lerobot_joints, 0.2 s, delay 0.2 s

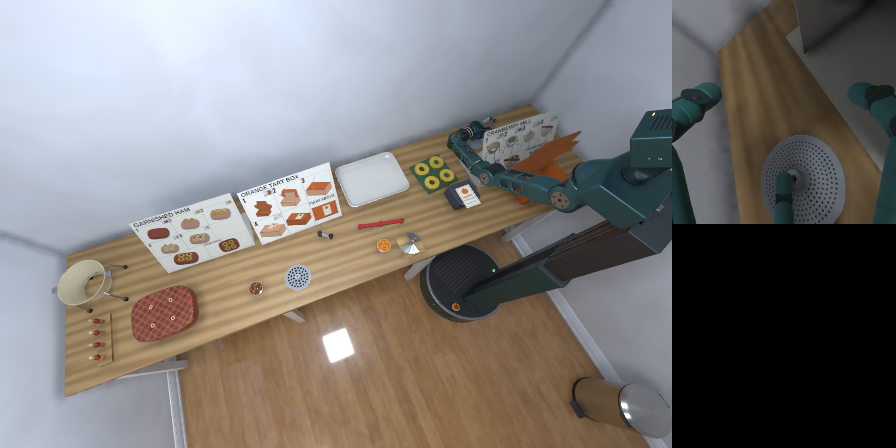R joints 13 43 44 -98 -83 -107, 528 -345 91, -31 -81 -50, -23 57 -79, 120, tips 0 -68 153, 60 34 152, -59 34 152. Torso joints 675. Base. Camera 205 918 1293, 32 -23 -92, -63 -78 -2
{"j1.pos": 13.2, "j2.pos": 42.7, "j3.pos": 43.7, "j4.pos": -97.7, "j5.pos": -82.5, "j6.pos": -106.6, "grip.pos": 81, "thumb_x.pos": 0.0, "thumb_y.pos": -68.3, "thumb_z.pos": 152.5, "index_x.pos": 59.5, "index_y.pos": 34.4, "index_z.pos": 152.3, "middle_x.pos": -59.3, "middle_y.pos": 34.2, "middle_z.pos": 152.4, "t1.pos": 674.7, "forward.pos": 0.0, "left.pos": 0.0, "turn_left.pos": 0.0}

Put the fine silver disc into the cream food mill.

{"j1.pos": 13.4, "j2.pos": 43.3, "j3.pos": 39.7, "j4.pos": -98.1, "j5.pos": -82.8, "j6.pos": -103.1, "grip.pos": 82, "thumb_x.pos": 0.0, "thumb_y.pos": -68.2, "thumb_z.pos": 152.5, "index_x.pos": 59.5, "index_y.pos": 34.8, "index_z.pos": 152.3, "middle_x.pos": -59.9, "middle_y.pos": 34.6, "middle_z.pos": 152.6, "t1.pos": 674.7, "forward.pos": -0.2, "left.pos": 0.0, "turn_left.pos": 0.0}
